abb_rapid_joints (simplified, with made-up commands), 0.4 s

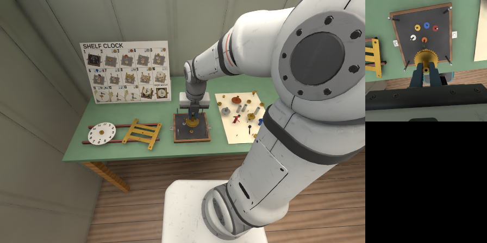R joints -18 2 129 0 49 17, 398 108 135, 0 0 -100, 1 -100 0, 12. Torso joints 410. Camera -2 150 625, 60 0 -80, 0 -100 0
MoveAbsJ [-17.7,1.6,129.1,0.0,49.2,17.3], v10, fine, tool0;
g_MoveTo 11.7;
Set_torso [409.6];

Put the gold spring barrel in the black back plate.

MoveAbsJ [-17.6,3.2,129.6,0.3,47.6,17.6], v40, fine, tool0;
g_MoveTo 0.0;
